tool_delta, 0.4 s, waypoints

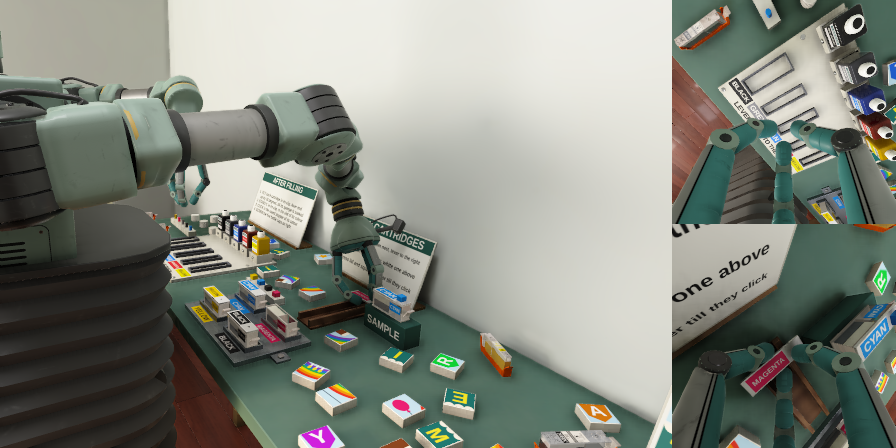R 78 359 838, 27 87 -42, -49 -25 -83, 22, tips 0 -20 146, 15 9 145, -17 10 146. L -345 261 1131, 0 100 0, 83 0 55, 17, tips 0 16 147, 14 -8 147, -14 -9 146. Base. Camera 390, 1 26 97, 100 -5 0

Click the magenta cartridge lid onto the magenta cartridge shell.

R510505481500500500495t500502499i499499500m502498499 L500500500500500500501t500500500i500500500m500500500 B500500500
